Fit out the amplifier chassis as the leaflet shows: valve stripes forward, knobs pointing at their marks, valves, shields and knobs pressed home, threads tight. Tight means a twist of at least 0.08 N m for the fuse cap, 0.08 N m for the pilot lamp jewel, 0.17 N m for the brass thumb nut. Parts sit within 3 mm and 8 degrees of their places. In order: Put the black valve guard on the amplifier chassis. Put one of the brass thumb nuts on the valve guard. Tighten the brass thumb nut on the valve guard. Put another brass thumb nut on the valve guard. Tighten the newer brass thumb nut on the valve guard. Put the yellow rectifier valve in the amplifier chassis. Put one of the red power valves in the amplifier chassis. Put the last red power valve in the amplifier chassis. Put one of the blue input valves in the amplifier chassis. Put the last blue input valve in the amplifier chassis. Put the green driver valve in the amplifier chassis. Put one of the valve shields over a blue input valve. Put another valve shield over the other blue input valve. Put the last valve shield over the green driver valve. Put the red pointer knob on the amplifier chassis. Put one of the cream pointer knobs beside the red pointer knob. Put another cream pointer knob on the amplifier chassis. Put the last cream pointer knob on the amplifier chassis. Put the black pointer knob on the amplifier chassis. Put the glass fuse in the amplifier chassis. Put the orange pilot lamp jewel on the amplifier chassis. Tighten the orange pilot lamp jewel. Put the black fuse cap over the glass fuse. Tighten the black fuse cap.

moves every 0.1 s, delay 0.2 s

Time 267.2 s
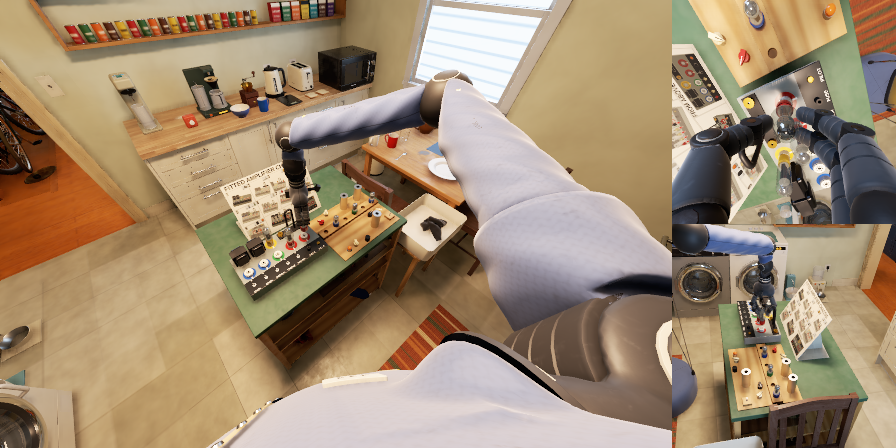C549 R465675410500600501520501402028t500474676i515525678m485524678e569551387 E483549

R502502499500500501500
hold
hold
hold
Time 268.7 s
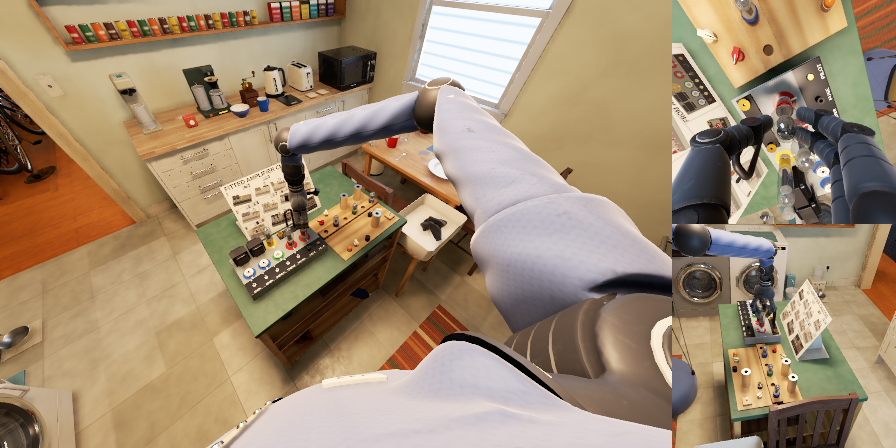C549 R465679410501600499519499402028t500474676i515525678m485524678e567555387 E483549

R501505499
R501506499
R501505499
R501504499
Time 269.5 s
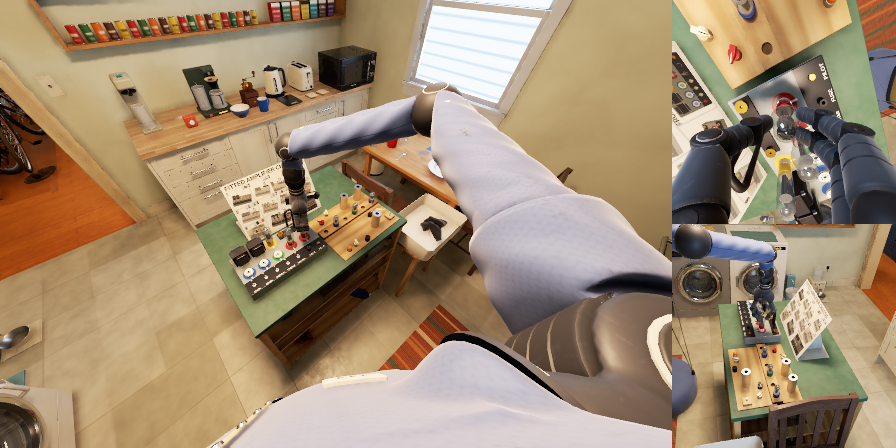C549 R465683410501600499519499402028t500474676i515525678m485524678e566557387 E483549

R502502499
R501506499
R501508499
R502510499
R502512499
R502513499t500523491m500482494
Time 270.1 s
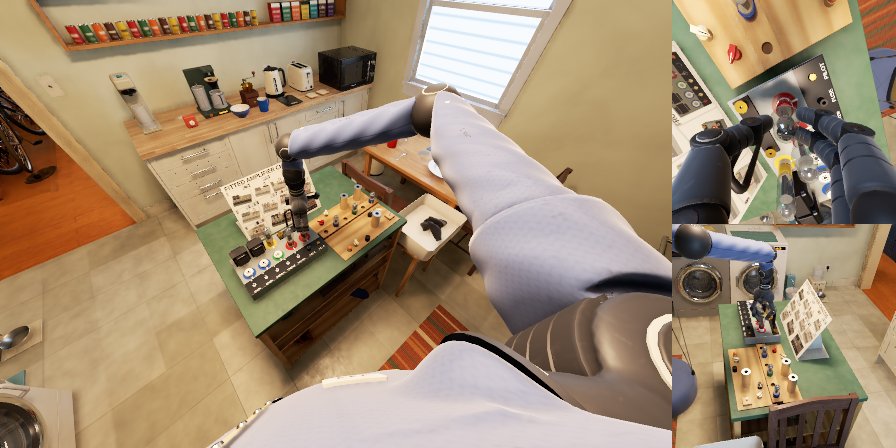C549 R465684410501600499519499402028t500474676i515525678m485524678e566558387 E483549

R502513499
hold
R502510499
R502506499
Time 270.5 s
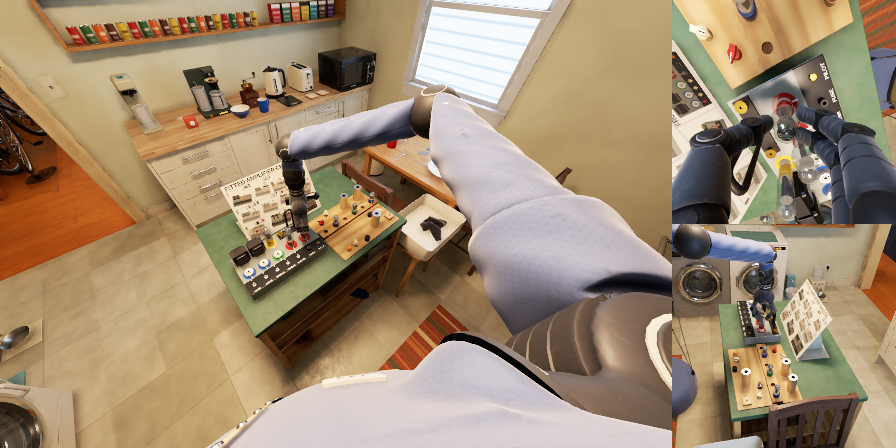C549 R465684411501600499519499402028t500475675i515525677m485525677e565558388 E483549

R502503499
R502501498
R502499498
hold
hold
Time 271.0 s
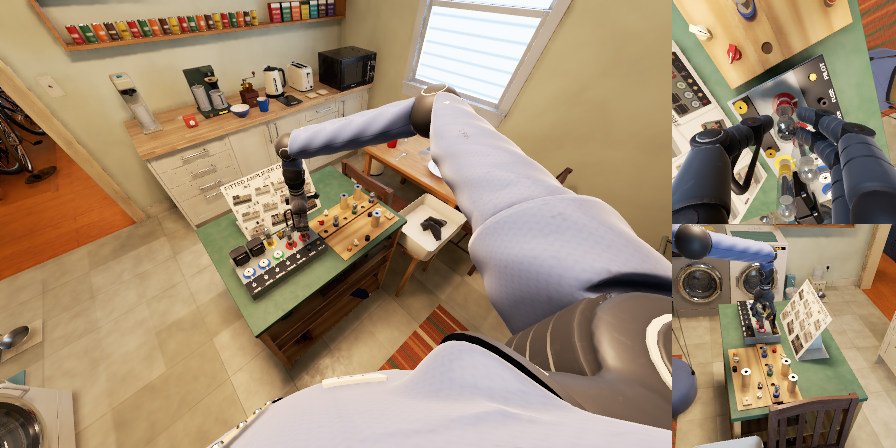C549 R465684411501600499519499402028t500475676i515525678m485525678e566558387 E483549

hold
hold
hold
R502499499
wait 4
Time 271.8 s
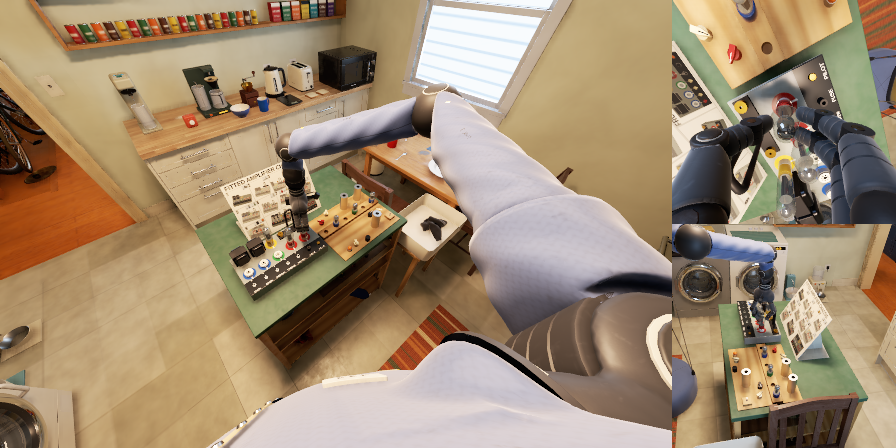C549 R465684410501600499519499402028t500474676i515525678m485525678e566558386 E483549

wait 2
Rt500514495i500489497m500489497
Rt500502499i500498499m500498499
R502500499t500499500i500501500m500501500
Rt500498500i500502500m500502500
Rt500497500i500503500m500503500
Rt500494500i500507500m500506500
R501501499t500493500i500507500m500508500
Rm500506500
Rm500503500
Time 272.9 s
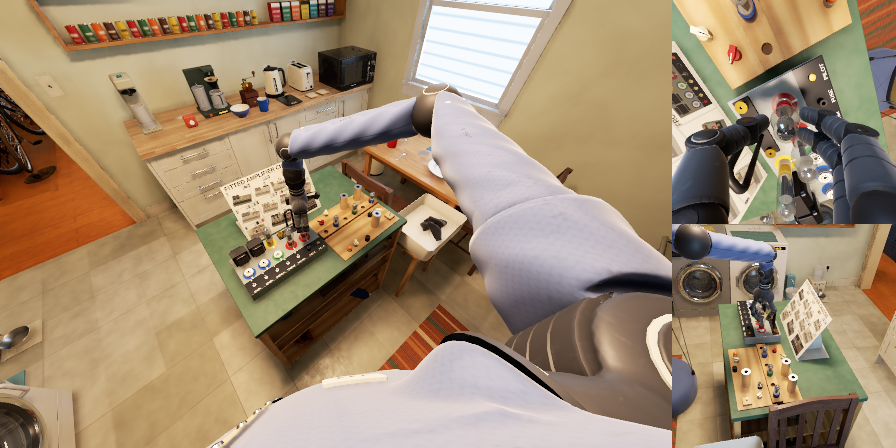C549 R465684410501600499519499402040t500468676i515531678m485530678e566558387 E483549

hold
R502498499
R502492499
R502482499e483480501
R502468499
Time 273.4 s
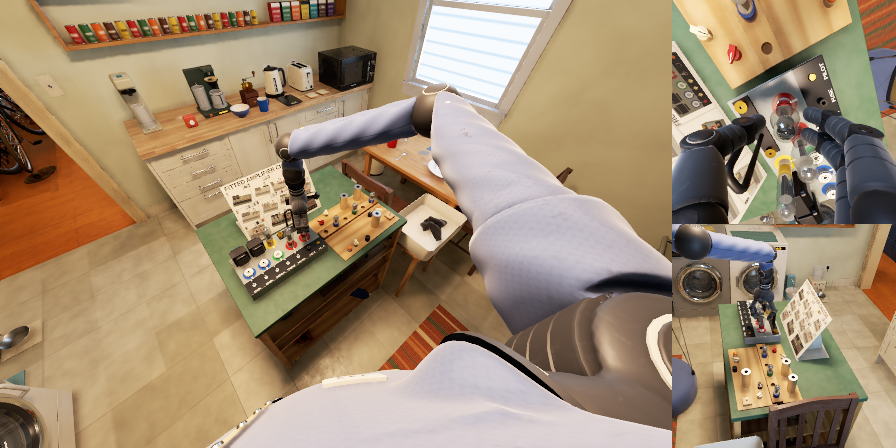C549 R465683410501600499519499402048t500464676i515534678m485534678e566558387 E483549

R507460503e491469500
R520464512e501476499
R533478522e508479498
R543505528e509499499
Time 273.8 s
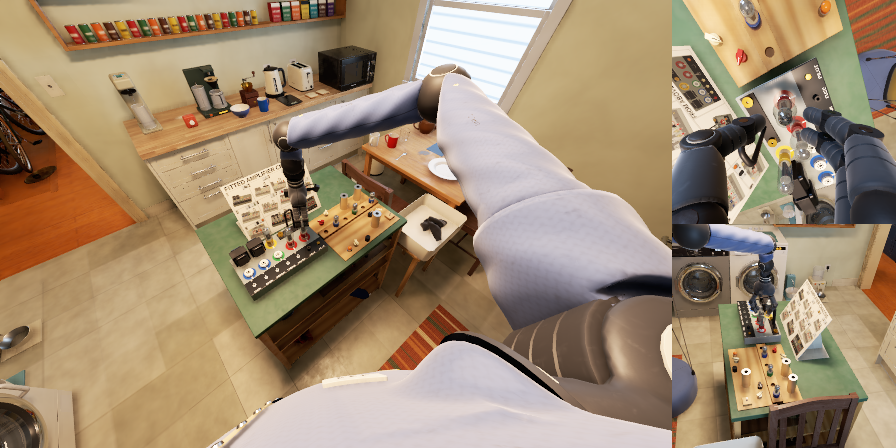C549 R466672410501600500519500402048t500464676i515534678m485534678e568547387 E483549

R546524531500499500500e509513500
R546533530e509520501
R542532528e505520500
R537528523501500500500e502518501
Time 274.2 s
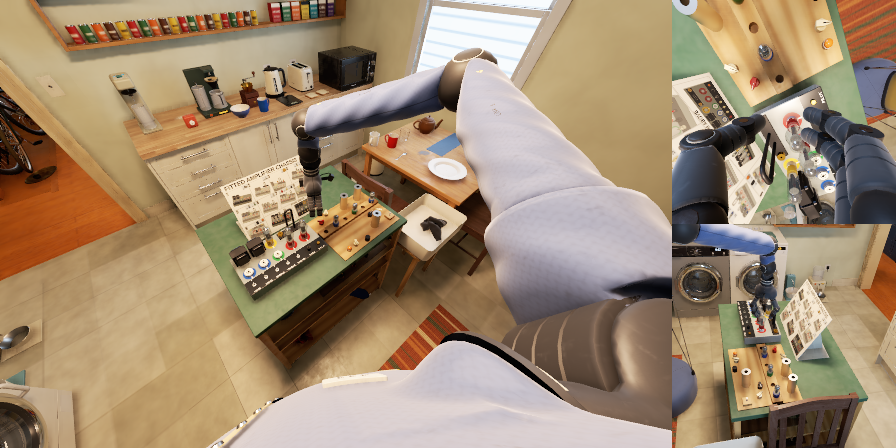C549 R481671422501600499519499402048t500464676i515534678m485534678e578542386 E483549

R531524519e499518502
R526515516e495512502
R520515511501500500500
R513509507
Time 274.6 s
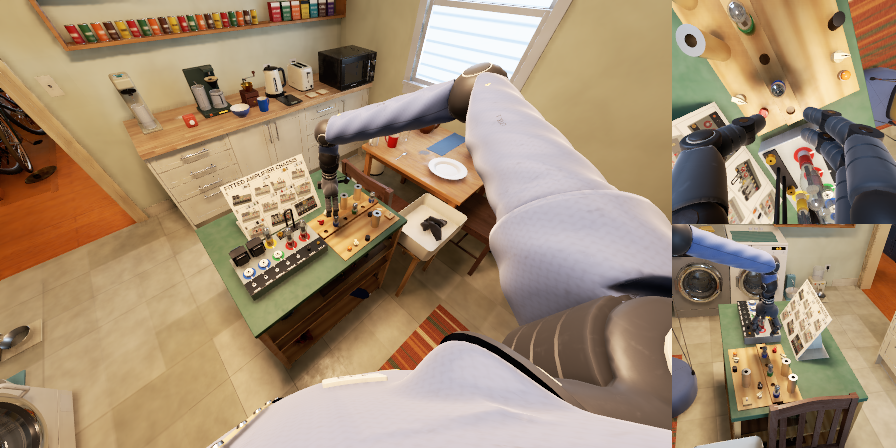C549 R496682432501600500520499402048t500464676i515534678m485534678e586548384 E483549

R508506503
hold
R502501500
hold
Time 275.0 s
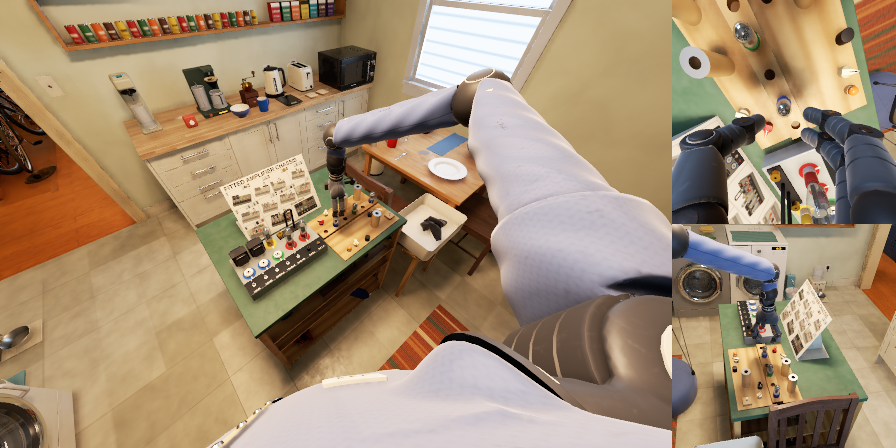C549 R502686436501600500520500402048t500464676i515534678m485534678e588550384 E483549

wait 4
R501501500
hold
hold
hold
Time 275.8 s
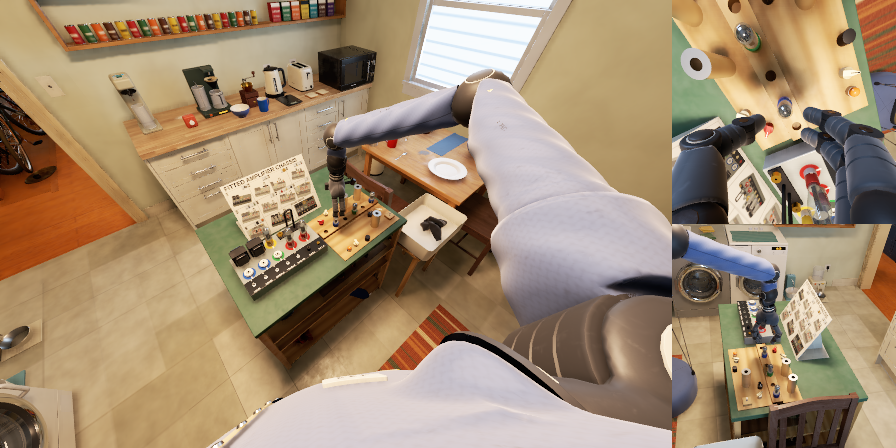C549 R502687437501600500520500402048t500464676i515534678m485534678e588550384 E483549

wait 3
R501504499t500504500i500495500m500495500
R501509499
R501517498t500504500m500495500
R501523499500501501500
R501526498t500510498i500492498m500492498
